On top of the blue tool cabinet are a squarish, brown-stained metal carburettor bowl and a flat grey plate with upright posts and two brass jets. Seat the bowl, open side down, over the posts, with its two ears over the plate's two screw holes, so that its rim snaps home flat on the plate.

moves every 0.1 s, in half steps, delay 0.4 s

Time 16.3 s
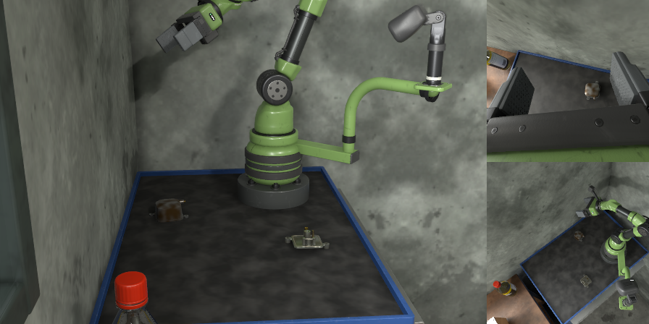C518 R460540574429552453453515587094

hold
R500506500
R498514498500500498500
R495530495501498496500
R490548492501496494500
R490566488503496491500
R488576488504496487500
R488580488507498484500
R486580488507498484500
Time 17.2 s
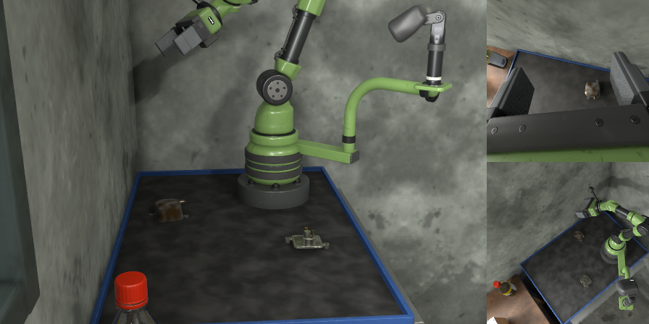C518 R459544574430553452452516587094

R485580486509500484500
R485580486509500484500
R487578486511500482500
R490578488511502482500
R490576490511502482500
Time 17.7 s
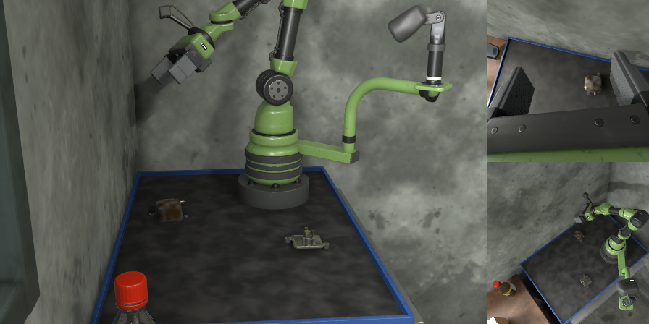C518 R456561571437562453453517586094

R492574489509502482500
R494572491509504482500
R496570490509504484500
R499572492509504484500
R499572494508504486500
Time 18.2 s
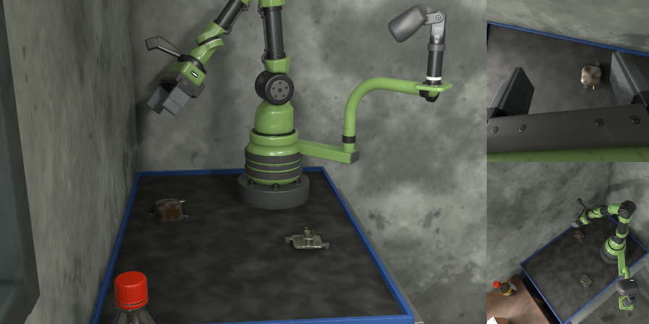C518 R453578568446573459456517588094

R499574496508506488500
R500576498508508490500
R500580498511512494500
R498582500512514498500
R497586505513514504500
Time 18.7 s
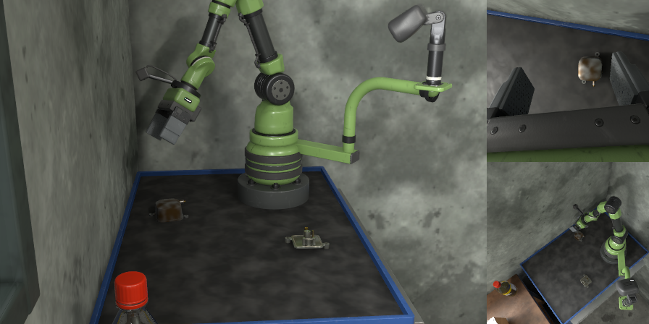C518 R453593566453581465461516590094

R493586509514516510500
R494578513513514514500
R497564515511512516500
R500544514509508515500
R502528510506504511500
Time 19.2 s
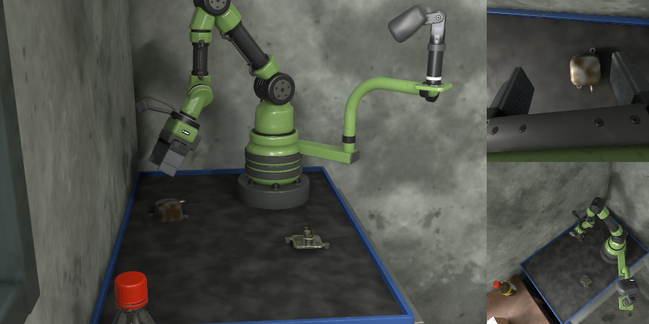C518 R452611566451584476469509595094

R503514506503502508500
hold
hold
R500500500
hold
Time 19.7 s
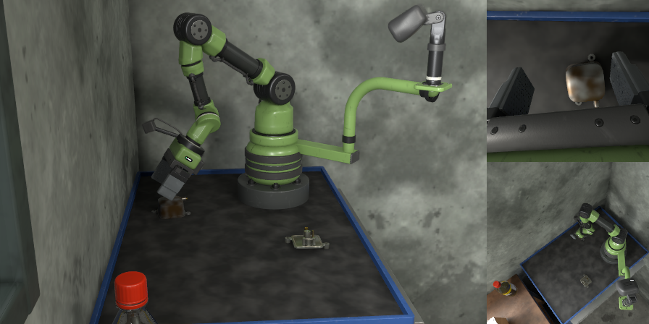C518 R452621569442580485474500597094

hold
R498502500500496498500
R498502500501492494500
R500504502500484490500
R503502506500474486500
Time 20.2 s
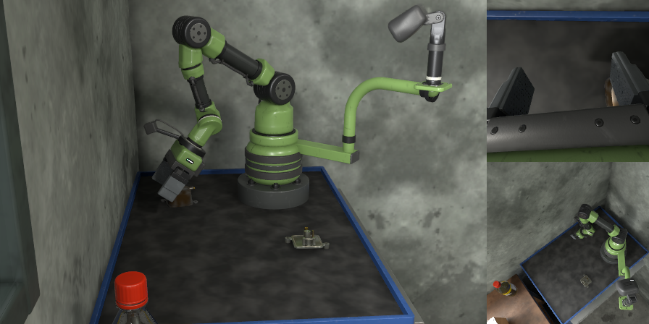C518 R452621569442580485474500597094

R506502509500466486500
R508500511498460486500
R512498512496458489500
R513496514494456491500
R513494514493456495500
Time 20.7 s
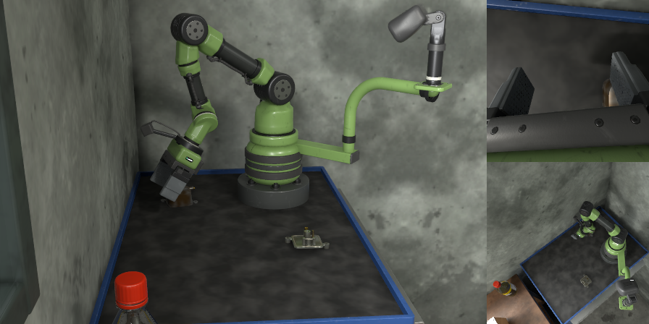C518 R452622570450584477462502592094

R513496514491456497500
R512496512490456500500
R512496512490456500500
R510496512490456502500
R511496514490456504500
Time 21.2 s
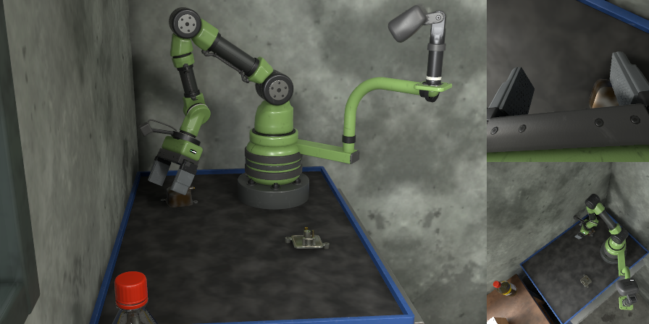C518 R455621572465585460435509575094

R511498514491456506500
R511498514491456508500
R511500514491456508500
R513500514491458508500
R513500514491458508500
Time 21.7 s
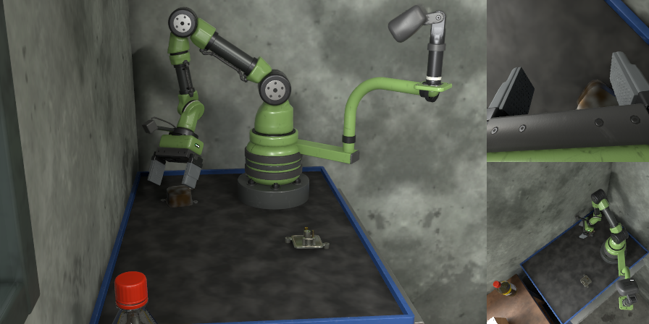C518 R457620575479581445414512550094

R513500516491456508500
R511500516492456510500
R511502516492456510500
R511500516491456508500
R511500516493458507500
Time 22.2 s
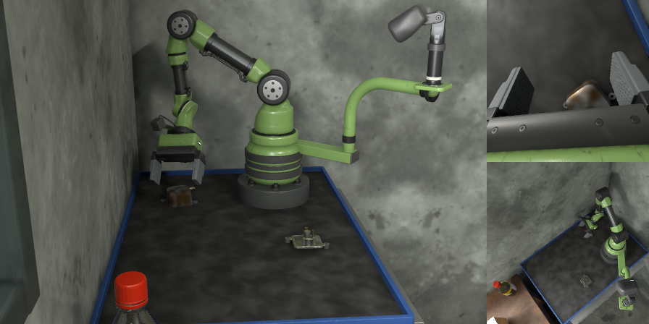C518 R460620578494576435402508519094

R511500516493460507500
R511500514495464505500
R508500511494472503500
R505500507496482503500
R503500504
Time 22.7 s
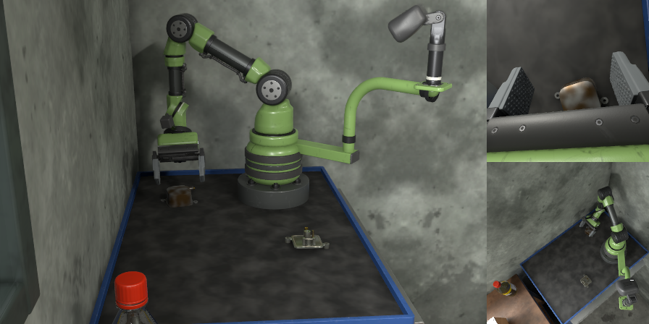C518 R462620582511572432401502487094

hold
hold
R496510503
R494522503502500500500
R491538506
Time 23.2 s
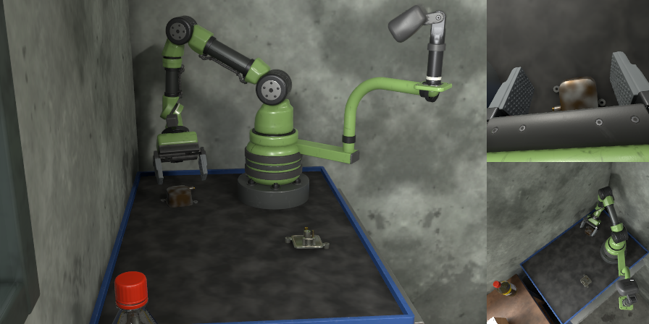C518 R463620583518571432403500474094

R491546506502500502500
R492546503
R496538503502502502500
R498528500
R498518500
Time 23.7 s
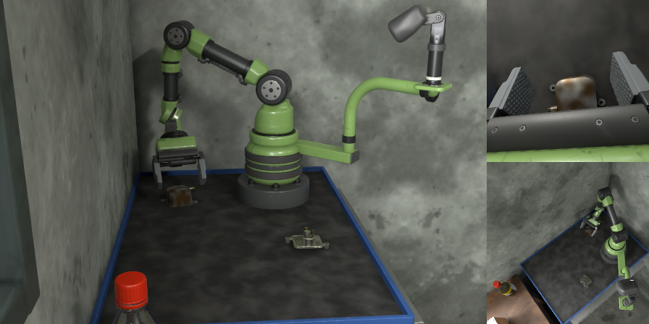C518 R462625584518571432403500474094

R498510500
hold
hold
R500500500500500500460
R500500500500500500460
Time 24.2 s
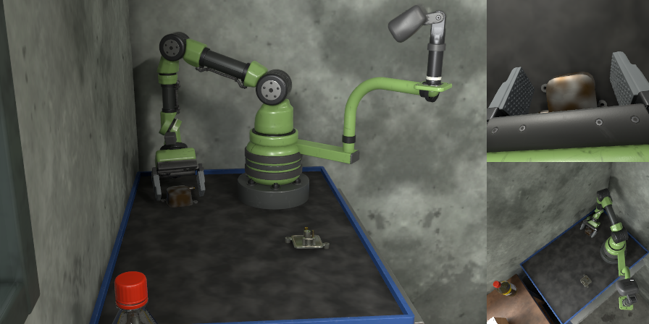C518 R461631584517572433403500475094

R500500500500500500460
R500500500500500500460
R500500500500500500490
R500500500500500500490
R500500500500500500490
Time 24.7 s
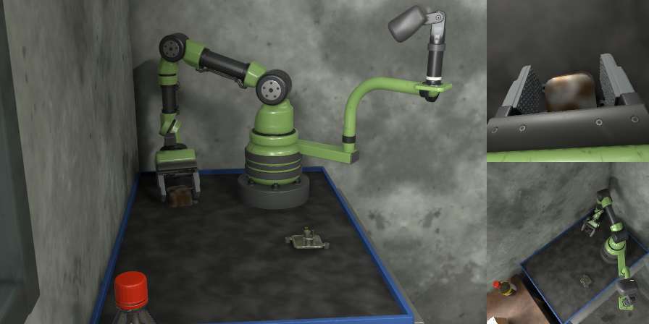C518 R461631585517572433403500475061

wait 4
R502494500
R502484500
R503462495502500502500
R506444487504498501500
R524436463506496501500
R544438438508494499500
R562452414510492496500
R571464404511492494500
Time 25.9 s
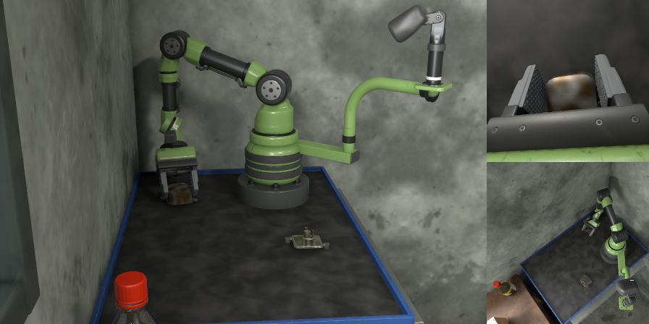C518 R461628584517573433403499475061

R573474406511492494500
R572478410511494496500
R568482415510494498500
R567484419508496499500
R563484422506498501500
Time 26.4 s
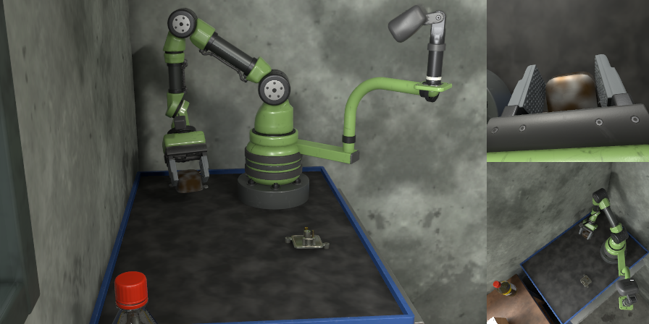C518 R472617569521577440405503470061

R562486426506498501500
R562486426505500503500
R563486430505502503500
R565486432503504506500
R564486434499504506500
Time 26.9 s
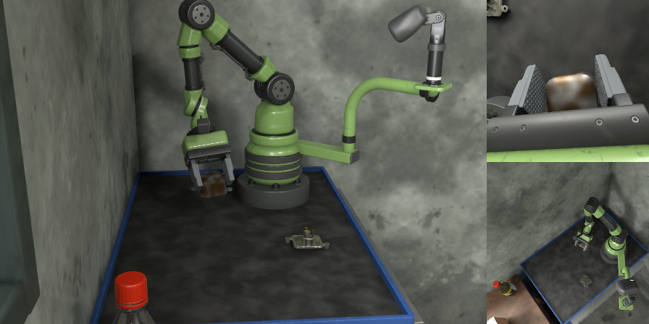C518 R486613551524581447406506467061

R562486438497506507500
R557484445495508507500
R547486457
R533490470497506505500
hold
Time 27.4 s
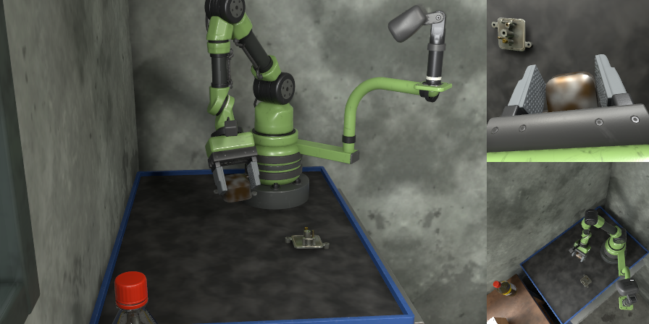C518 R500610537520584449405503469061

R507498493
hold
hold
hold
R510502496500502498500
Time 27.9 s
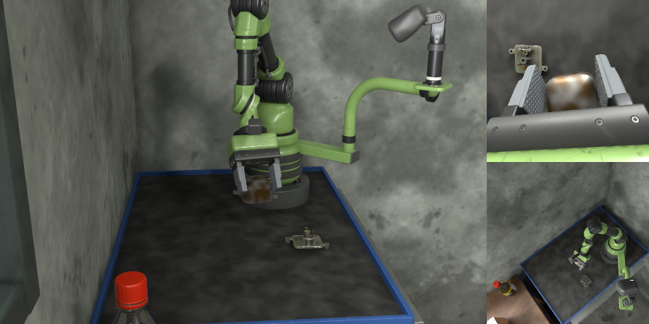C518 R507608530514583446404499473061

R523506494
R544512486499506496500
R562518481497510494500
R571520477493514495500
R575524479489516496500
R574526481485516497500
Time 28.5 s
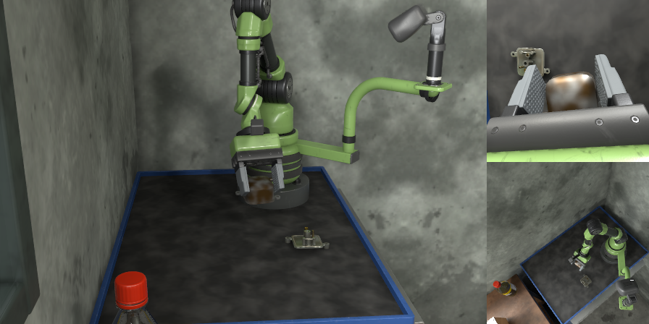C518 R510608529514583446403500474061

R568532484482516499500
R554540486482516499500
R541546491482516501500
R524544496488512502500
R512538500
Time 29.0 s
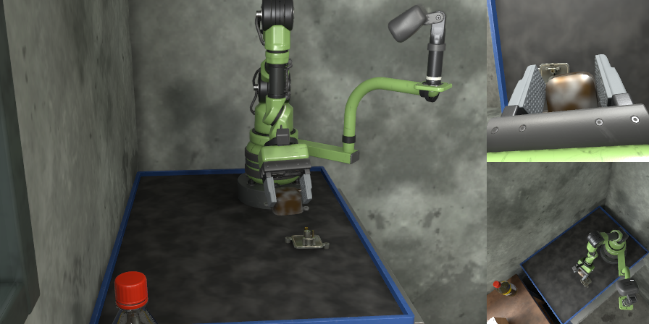C518 R525613524511579439401502485061

R504530499
R500528500498502500500
R500528500
R500528500
R500526500
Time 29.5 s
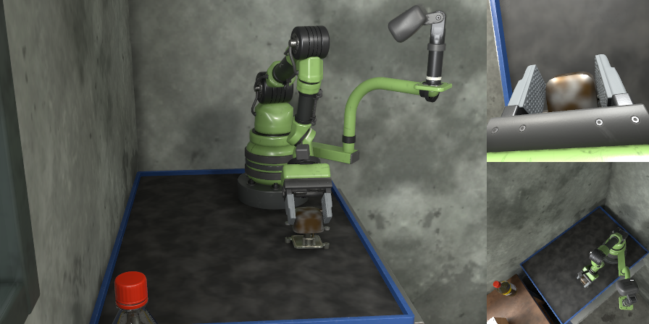C518 R532622522504572431400499493061

R500524500
R500520500
R500514502
R500514500
R498514500502500500500
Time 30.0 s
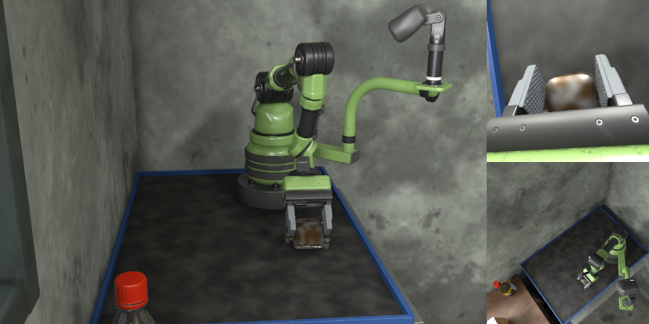C518 R532628522504572430400499494061

hold
hold
hold
R498506500
R498502500500500500533
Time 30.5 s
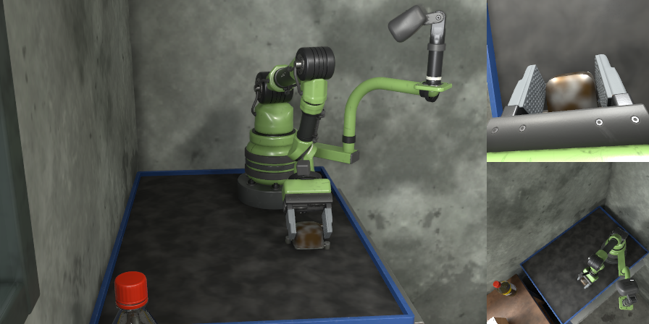C518 R532629522504572430400499494061

hold
R500500500
hold
R500496502
R500484502500502500500
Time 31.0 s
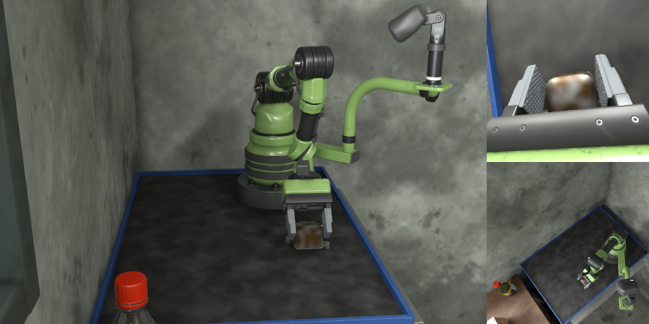C518 R532629522504572431400500494073

R499468504502504502500
R497446509504510501500
R496432513507516503500
R497428515509518503500
R497434515509518503500
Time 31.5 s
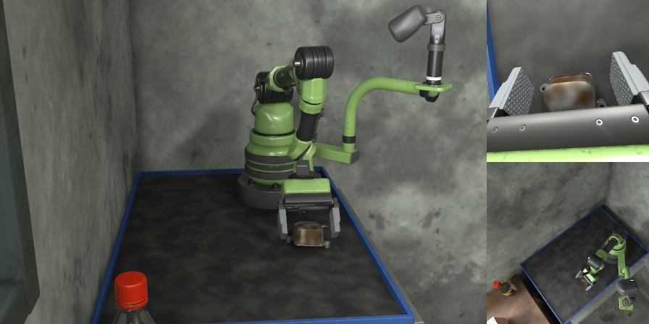C518 R532628522504572431400500494094

R498448513507514503500
R500464510504510501500
hold
R500492502502502500500
hold
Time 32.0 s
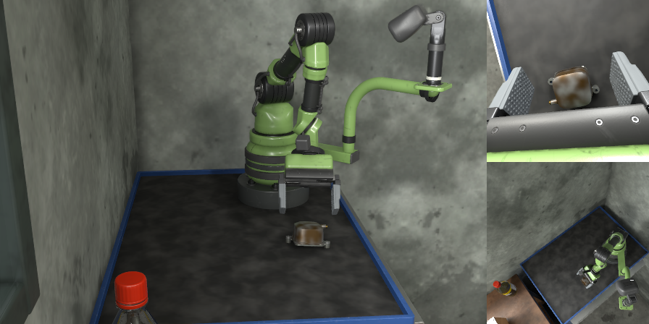C518 R531614525495576435400498505094

hold
hold
hold
hold
hold
